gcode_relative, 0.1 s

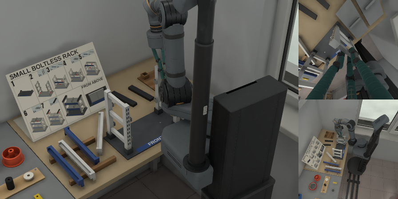R 396 -6 239, -23 -4 -97, 13 -99 1, 20. Base. Camera -937 861 1311, 69 -40 -60, -51 -86 -1

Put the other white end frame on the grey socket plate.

G91 G1 X0.1 Y0.0 Z-3.0 A0.0 B0.0 C0.0 S0.5
